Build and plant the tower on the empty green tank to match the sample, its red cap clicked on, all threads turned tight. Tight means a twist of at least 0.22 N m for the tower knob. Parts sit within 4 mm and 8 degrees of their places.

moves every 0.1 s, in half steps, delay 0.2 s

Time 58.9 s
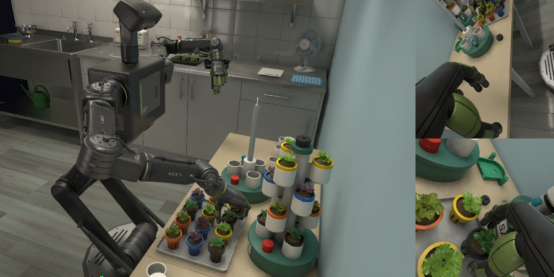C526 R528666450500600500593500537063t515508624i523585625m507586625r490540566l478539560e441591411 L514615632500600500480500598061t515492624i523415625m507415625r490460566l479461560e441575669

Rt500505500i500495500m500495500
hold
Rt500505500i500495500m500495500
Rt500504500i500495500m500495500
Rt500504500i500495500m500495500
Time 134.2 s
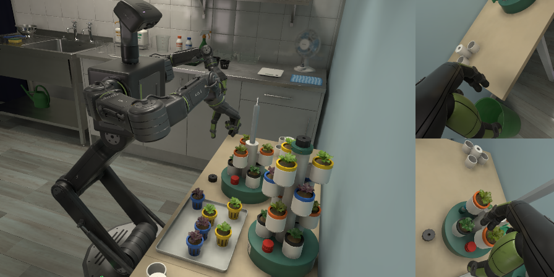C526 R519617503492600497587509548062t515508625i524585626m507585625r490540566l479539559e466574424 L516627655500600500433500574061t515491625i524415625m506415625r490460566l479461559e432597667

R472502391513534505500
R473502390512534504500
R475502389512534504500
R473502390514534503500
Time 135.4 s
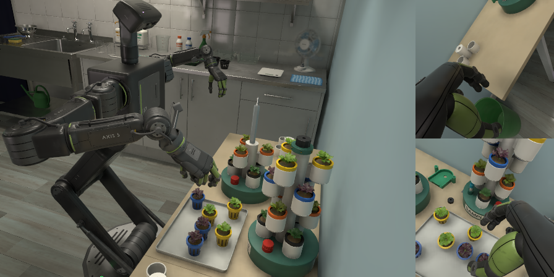C526 R499620434501593536597509475062t515508625i524585626m507585625r490540566l479539559e401584410 L516627655500600500433500574061t515491625i524415625m506415625r490460566l479461559e432598667

R462532402507532493500e449506518
R462538405506532491500e452502518
R461540408506532491500e457500519
R460546409505530489500e465500516
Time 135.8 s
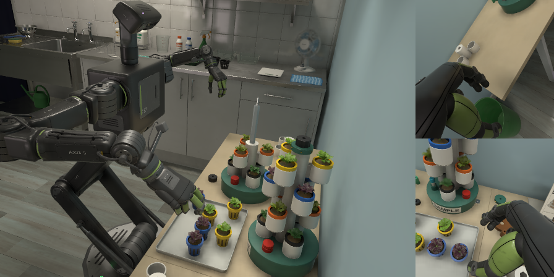C526 R492626412516590541588506452062t515508625i524585626m507585625r490540566l479539559e387585415 L516627655500600500433500574061t515491625i524415625m506415625r490460566l479461559e432598667

R459550412503528491500e472502512
R463560421502526492500e481502508
R469570434502524492500e494504502
R482576459e505508497 Le502502499
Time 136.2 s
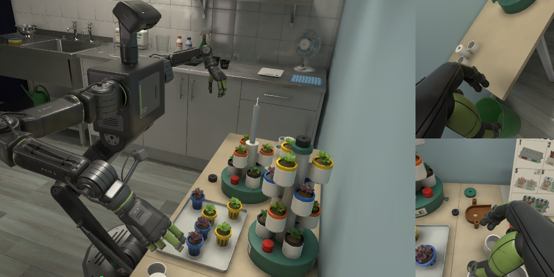C526 R483636392532586539575502434062t515508625i524585626m507585625r490540566l479539559e380585418 L516627655500600500433500574061t515491625i524415625m506415625r490460566l479461559e432598667

R494570485500506500500
R502540496
R501516502
hold
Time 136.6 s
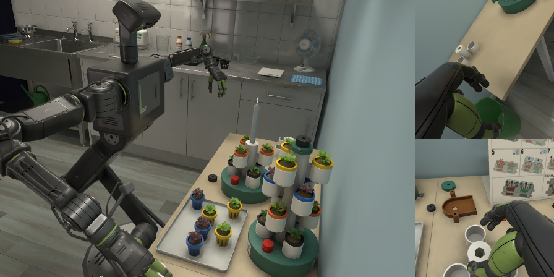C526 R479651382540585536567500426062t515508625i524585626m507585625r490540566l479539559e381586418 L516627655500600500433500574061t515491625i524415625m506415625r490460566l479461559e432598667

R500498500
hold
R503502501
R504514502
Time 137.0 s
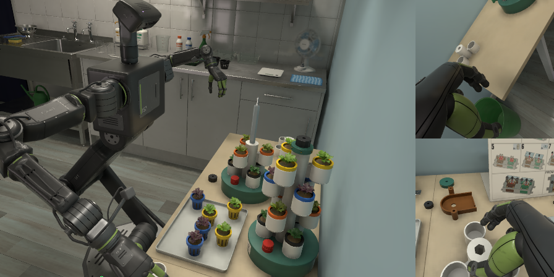C526 R478653382539585535567500425062t515508625i524585626m507585625r490540566l479539559e381586418 L516627655500600500433500574061t515491625i524415625m506415625r490460566l479461559e432598667

R505528507
R503532505
R501530502
R503528501
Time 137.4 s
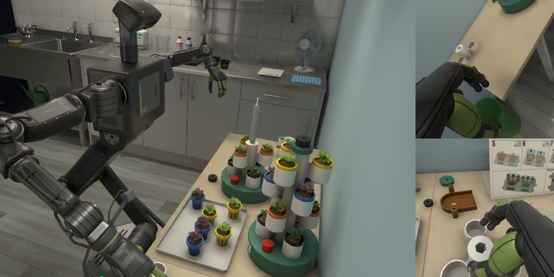C526 R479656383539585535567500425062t515508625i524585626m507585625r490540566l479539559e382586417 L516627655500600500433500574061t515491625i524415625m506415625r490460566l479461559e432598667

R503526501
R502514499
hold
hold
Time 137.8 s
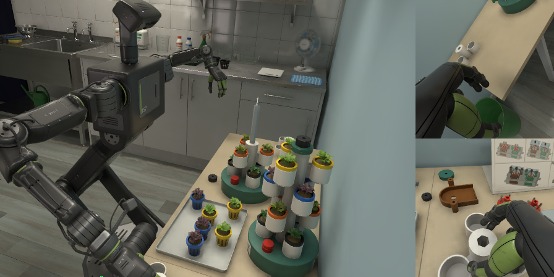C526 R479663383539585535567500426062t515508625i524585626m507585625r490540566l479539559e385587416 L516627655500600500433500574061t515491625i524415625m506415625r490460566l479461559e432598667

hold
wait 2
R504502502502500499500
hold
R504500499
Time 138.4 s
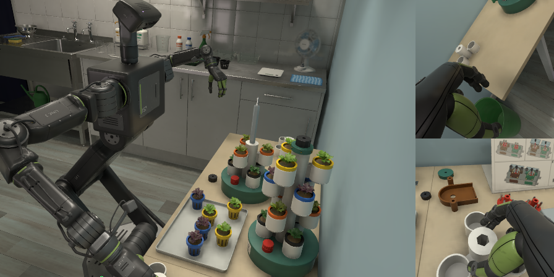C526 R479663383539585535567500425062t515508625i524585626m507585625r490540566l479539559e385587416 L516627655500600500433500574061t515491625i524415625m506415625r490460566l479461559e432598667

hold
hold
Rt500504500i500496500m500495500
hold
Rt500504500i500496500m500495500
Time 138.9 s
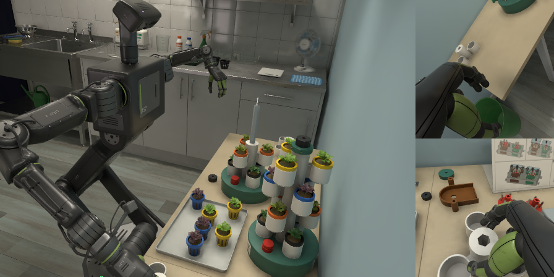C526 R479663383540585536567500425062t515508625i524585626m507585625r490540566l479539559e385588416 L516627655500600500433500574061t515491625i524415625m506415625r490460566l479461559e432598667

Rt500504500i500495500m500495500
Rt500504500i500495500m500495500
Rt500504500i500495500m500495500
Rt500504500i500494500m500495500
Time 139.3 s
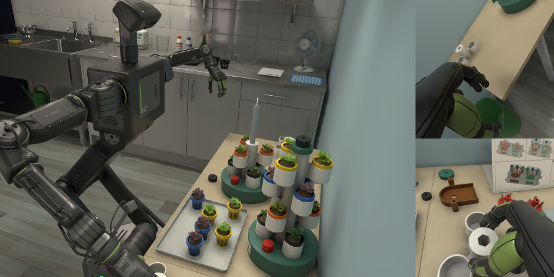C526 R479663383540585536567500425052t515513625i524580626m507579626r490540566l479539559e385588416 L516627655500600500433500574061t515491625i524415625m506415625r490460566l479461559e432598667

Rt500504500i500494500m500495500
Rt500504500i500494500m500499500
Rt500504499i500498499m500498499
Rt500512498i499495499m500495498r500501498l500500498
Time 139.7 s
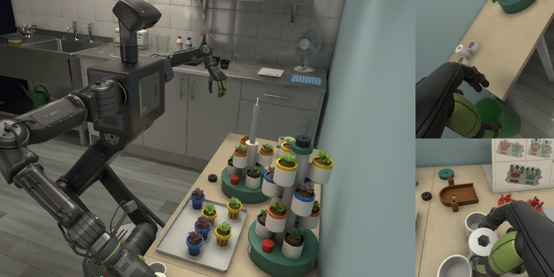C526 R479663383540585536567500425042t515517625i524574626m507574626r490540566l479539559e385588416 L516627655500600500433500574061t515491625i524415625m506415625r490460566l479461559e432598667

Rt501519496i499491498m499491497r500500497
Rt501521496i499490498m499490497r500500497l501500497
Rt502521495i499489497m499489497r500500497
Rr500500497l501501497
Ri499489498r500500497
Rr500500497l500500498
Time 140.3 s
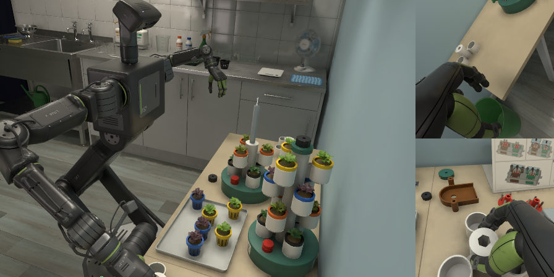C526 R479663383540585536567500425039t515519624i524572625m506572625r490540562l479539556e385588416 L516627655500600500433500574061t515491625i524415625m506415625r490460566l479461559e432598667

Rr500501497l500500498
R502494499
R502472496
R504444495m500490497r499501498l500501498
R503416498498500501500
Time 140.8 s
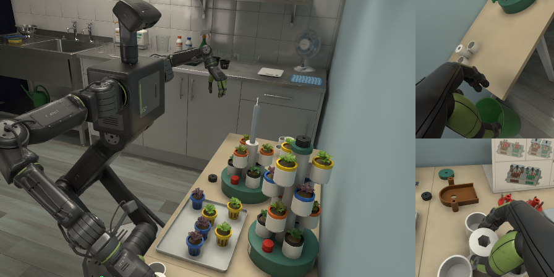C526 R479663383540585536567500425039t515519624i524572625m506572625r490541558l479540553e385588416 L516627655500600500433500574061t515491625i524415625m506415625r490460566l479461559e432598667

R505400504498498501500
R515400521500494500500r500502499l500501499
R528408544500490500500e490500507
R540426562500486500500
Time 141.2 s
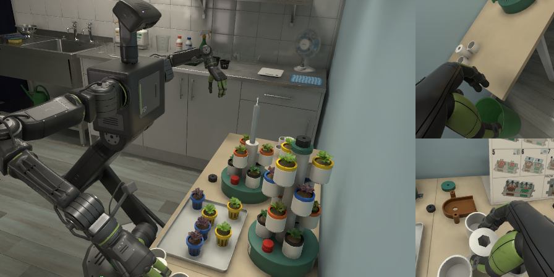C526 R479647383539585535567500426039t515519624i524572625m506572625r490541556l478541551e380585418 L516627655500600500433500574061t515491625i524415625m506415625r490460566l479461559e432598667

R548438574500484500500
R551446579500482500500
R551448579502482499500
R550448580502480499500
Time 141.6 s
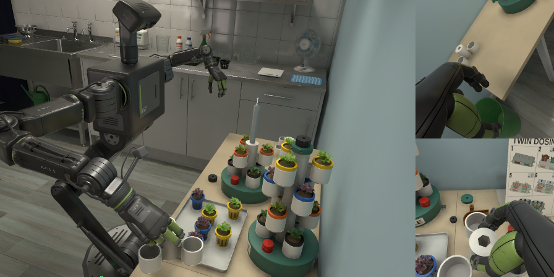C526 R487630395536585539574500432039t515519624i524572625m506572625r490543556l478542551e380584418 L516627655500600500433500574061t515491625i524415625m506415625r490460566l479461559e432598667

R551448582502480499500
R551448582500482500500
R551450579500482500500
R551448579502482499500
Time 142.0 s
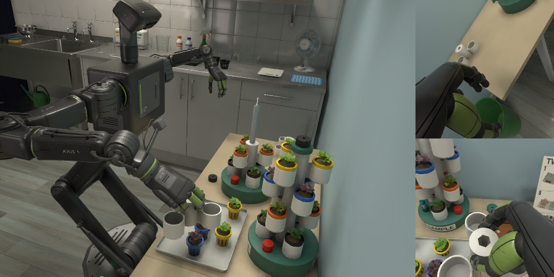C526 R497619413530585544583500444039t515519624i524572625m506572625r490543556l478542551e387584415 L516627655500600500433500574061t515491625i524415625m506415625r490460566l479461559e432598667

R551448579502482499500
R550448580500482500500
R550448580500480500500
R550448580502480499500e584484491
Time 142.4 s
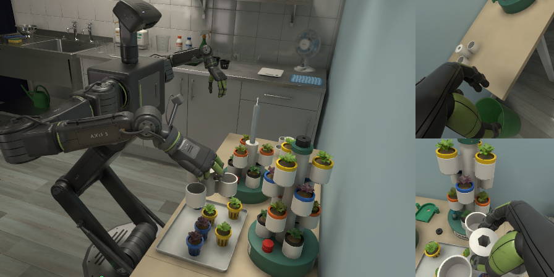C526 R508608431524585547589500455039t515519624i524572625m506572625r490543556l478542551e400584410 L516627655500600500433500574061t515491625i524415625m506415625r490460566l479461559e432598667

R550450580503482501500e585474497
R550448580500482500500e588476501
R550448580500482500500e589476507
R550448580502482499500e589472514
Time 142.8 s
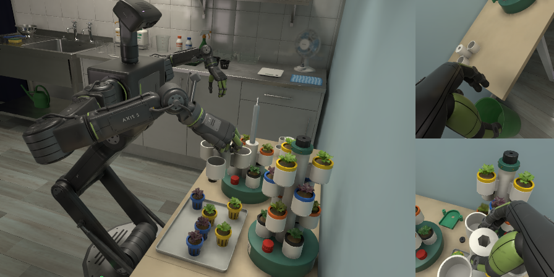C526 R519597449517585550595500469039t515519624i524572625m506572625r490543556l478542551e418580408 L516627655500600500433500574061t515491625i524415625m506415625r490460566l479461559e432598667

R549448578502482499500e590470521
R549448578502482499500e590468528
R550448580502482499500
R547450579500482500500
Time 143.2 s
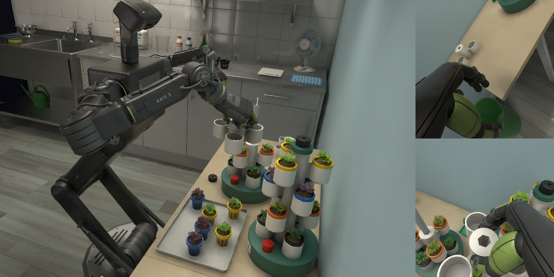C526 R529585467509585552598500482039t515519624i524572625m506572625r490543556l478542551e438574411 L516627655500600500433500574061t515491625i524415625m506415625r490460566l479461559e432598667

R547448579500482500500
R549448578502482499500
R549446578502482499500
R549448578500484500500e572464570
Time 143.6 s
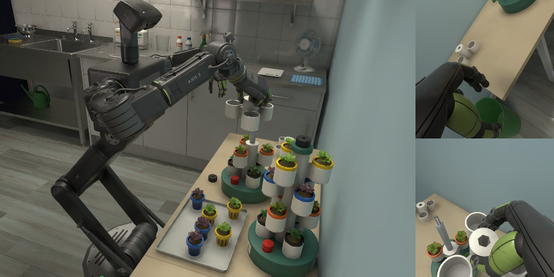C526 R540575485501585553600500496039t515519624i524572625m506572625r490543556l478542551e457567420 L516627655500600500433500574061t515491625i524415625m506415625r490460566l479461559e432598667

R547448579502484499500e566460576
R547450579502482499500
R545458576499482498500
R534490557499488498500
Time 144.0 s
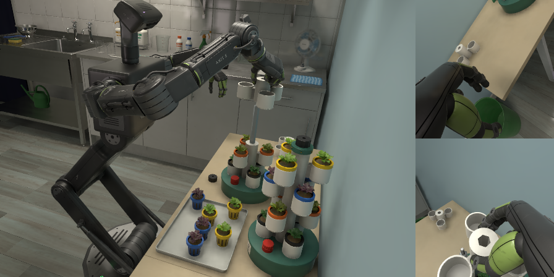C526 R550563503494585553600500510039t515519624i524572625m506572625r490543556l478542551e474560435 L517627655500600500433500574061t515491625i524415625m506415625r490460566l479461559e432598667

R521520534502494499500
R508522512
R500506500502498499500
hold
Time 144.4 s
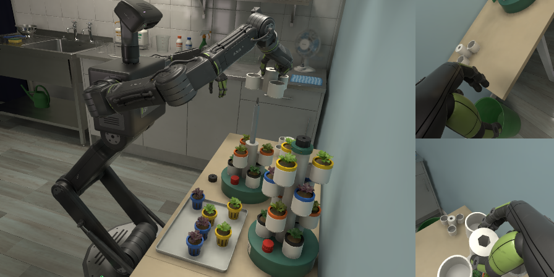C526 R558561516489585552598500520039t515519624i524572625m506572625r490543556l478542551e483558448 L517627655500600500433500574061t515491625i524415625m506415625r490460566l479461559e432598667

hold
hold
hold
R495496496
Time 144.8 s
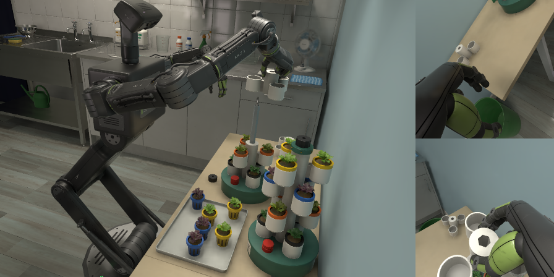C526 R559562516489585552598500521039t515519624i524572625m506572625r490543556l478542551e484559449 L517627655500600500433500574061t515491625i524415625m506415625r490460566l479461559e432598667

R494496495
hold
hold
hold
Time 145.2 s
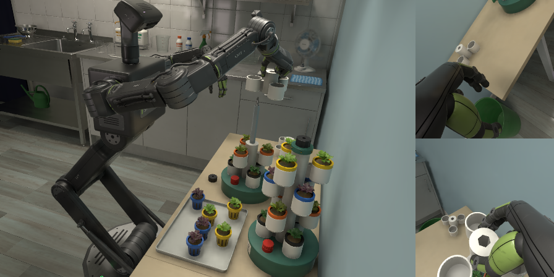C526 R558562516489585552598500521039t515519624i524572625m506572625r490543556l478542551e483559448 L517627655500600500433500574061t515491625i524415625m506415625r490460566l479461559e432598667

R480500492497502499500
R463504484
R454506478
R458508480499500498500e474500465
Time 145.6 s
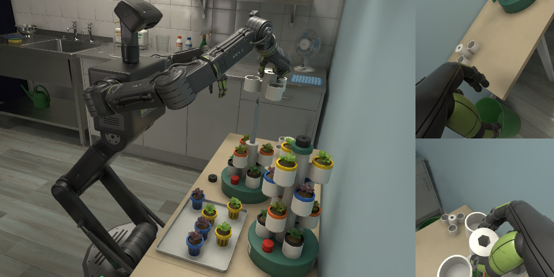C526 R556562515490585551598500520039t515519624i524572625m506572625r490543556l478542551e482559447 L517627655500600500433500574061t515491625i524415625m506415625r490460566l479461559e432598667

R472514488497500499500
R485522496
R494528499
R499530498
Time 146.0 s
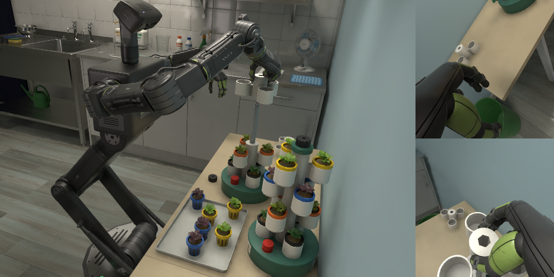C526 R549566512490586550598500520039t515519624i524572625m506572625r490543556l478542551e477560439 L516627655500600500433500574061t515491625i524415625m506415625r490460566l479461559e432598667

R499524496
R498516497
R496514498
R497516499
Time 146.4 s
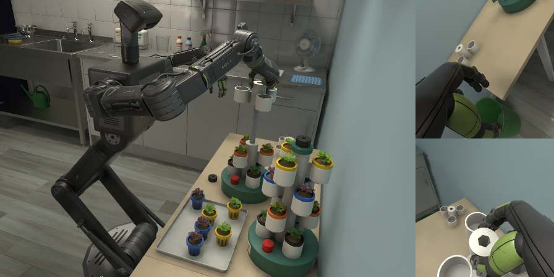C526 R549572512490586550598500520039t515519624i524572625m506572625r490543556l478542551e477563437 L517627655500600500433500574061t515491625i524415625m506415625r490460566l479461559e432598667

R499518498
R499524498
R496542498
R496562498
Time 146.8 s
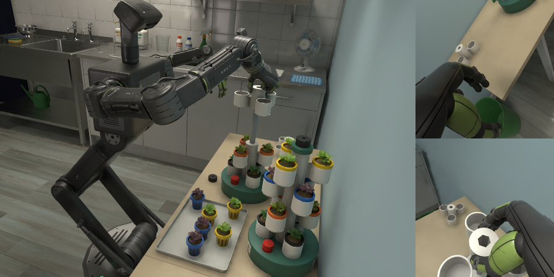C526 R549576512490586550598500520039t515519624i524572625m506572625r490543556l478542551e477565436 L517627655500600500433500574061t515491625i524415625m506415625r490460566l479461559e432598667

R496578498500498500500e493536483
R497586499e495538486
R496586501e498542489
R496584501502498499500e495542489
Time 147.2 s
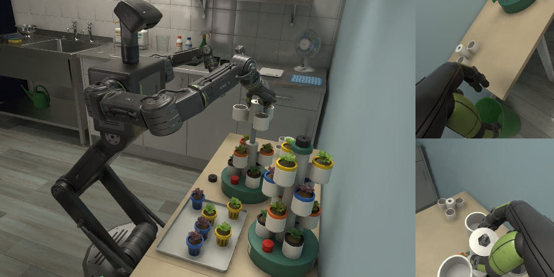C526 R549591512490586550598500520039t515519624i524572626m506573625r490543556l478542551e476572433 L517627655500600500433500574061t515491625i524415625m506415625r490460566l479461559e432598667

R496568501
R496548501
R496524501
R496506501
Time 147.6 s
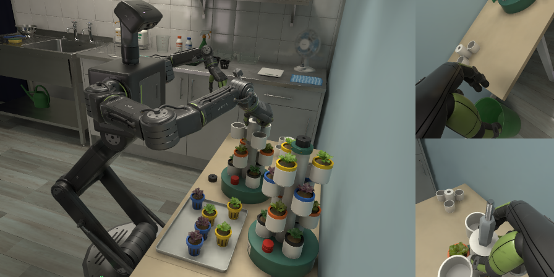C526 R549608512490586550598499521039t515519624i524573626m506573625r490543556l478542551e475581430 L517627655500600500433500574061t515491625i524415625m506415625r490460566l479461559e432599667

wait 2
Rt501510499i499494499m500495499
Rt500499500i500499500m500499500
Rt500498500i500502500m500502500
Rt500496500i500504500m500504500
Rt500490500i500511500m500511500r500499502l500499501
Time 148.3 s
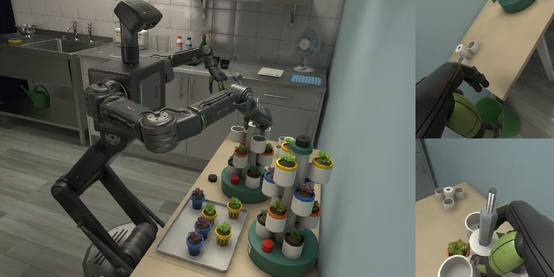C526 R549610512490586550598500521040t515518624i523573626m506573626r490543556l478542551e474582430 L517627655500600500433500574061t515491625i524415625m506415625r490460566l479461559e432599667

Ri500512499m500513499r500497504l501498505
Ri500508499m500508499r500499505l500499504
Rm500502500r500499503l501498504
Rt501500500r500500502l500499504
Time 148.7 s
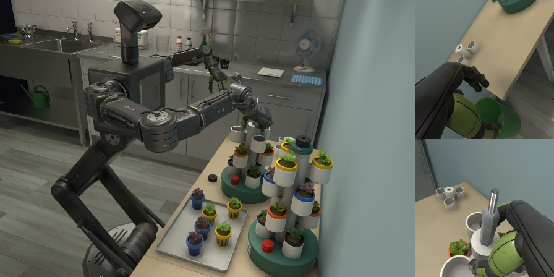C526 R548610512489586550598500521059t514510624i524583626m506584626r490542558l478541552e474582430 L516627655500600500433500574061t515491625i524415625m506415625r490460566l479461559e432599667

Rr500500502l501499504
Rr500500502
Rr500500502
R500486490r500500502l500500501
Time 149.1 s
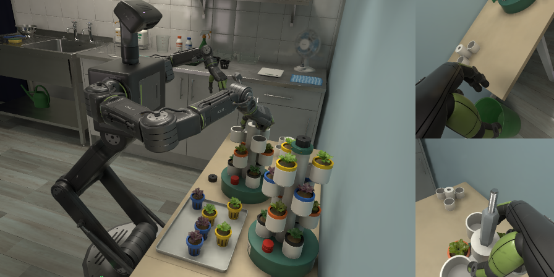C526 R548610512489586550598500521063t515508624i524586625m506586625r490541562l479539558e474582430 L516627655500600500433500574061t515491625i524415625m506415625r490460566l479461559e432599667

R505462475r500500502
R505446451497498499500r500500502
R503446426494494499500
R494468410491488497500r500499501
